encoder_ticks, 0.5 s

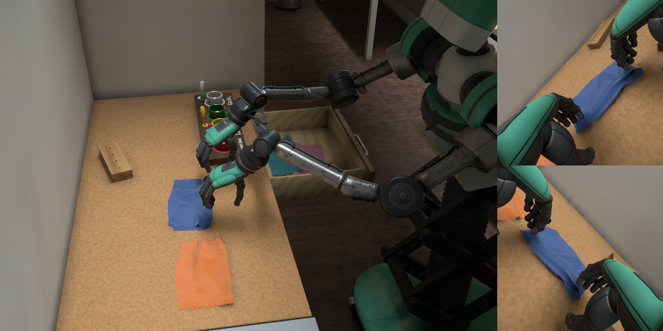R joints 60 18 -39 73 31 -69 16, 683 -109 864, 5 1 -100, 97 25 5, 50, tips 15 14 124, 21 79 125, 4 79 125, -13 79 122, -28 82 110. L joints 63 12 -42 69 29 -69 21, 683 59 865, 3 -1 -100, -97 24 -4, 50, tips 15 -14 124, 21 -79 125, 4 -79 125, -12 -80 121, -28 -82 109. Torso joints 222. Base. Camera 759 1230 1763, -10 -82 -56, -99 13 -1
2731,2250,1610,2876,2401,1264,2225,50,15,14,124,21,79,125,4,79,125,-13,79,122,-28,82,110,2765,2190,1565,2833,2375,1262,2283,50,15,-14,124,21,-79,125,4,-79,125,-12,-80,121,-28,-82,109,222,0,0,2048

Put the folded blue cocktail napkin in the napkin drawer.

2805,2179,1608,2678,2413,1339,2159,50,15,15,124,21,80,125,4,79,125,-13,79,122,-28,81,110,2839,2120,1570,2625,2391,1340,2216,49,15,-14,124,21,-79,125,4,-79,125,-12,-79,121,-28,-82,109,222,0,0,2048
